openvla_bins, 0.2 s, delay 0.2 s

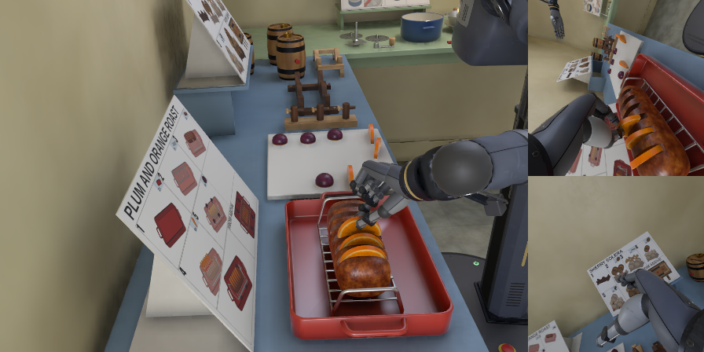R 144 -575 1312, -51 71 -48, -83 -27 48, 96, tips 15 -12 123, 21 106 124, 4 106 125, -13 107 122, -28 104 102. L 163 70 806, -53 69 50, 0 59 -81, 0, tips 15 -38 124, 16 -56 126, 7 -44 65, -10 -42 58, -22 -41 53. Base. Camera 591, -6 -87 -50

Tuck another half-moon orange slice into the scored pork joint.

128 128 128 128 128 128 255 128 128 128 128 128 128 128 128 128 128 128 128 128 128 128 128 132 130 128 128 128 0 128 128 128 128 128 128 128 128 128 128 128 128 128 128 128 128 128 128
